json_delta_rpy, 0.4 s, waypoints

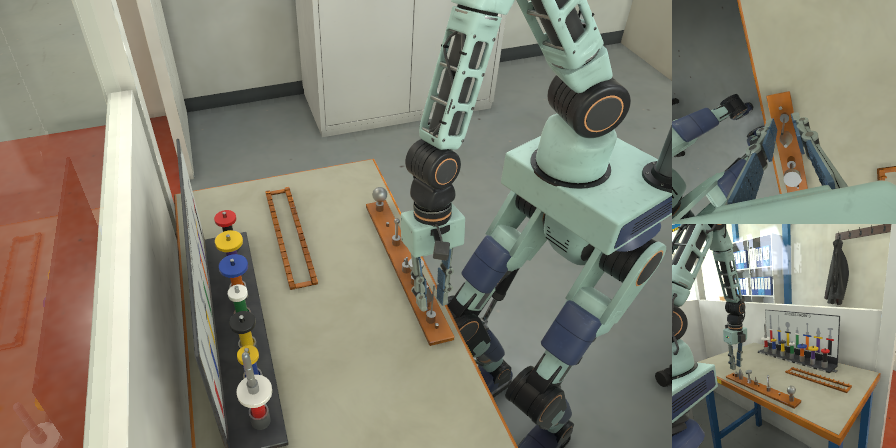R 382 14 80, 3 13 -99, 96 -27 0, 29. Base. Camera 922 559 946, -39 -63 -67, -83 56 -4

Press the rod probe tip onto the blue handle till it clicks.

{"arm": {"position": {"x": -0.2, "y": 0.0, "z": -39.1}, "rotation": {"roll": 0.3, "pitch": -0.4, "yaw": 0.0}}, "base": {"forward": 0.1, "left": -0.2, "turn_left": 0.0}}
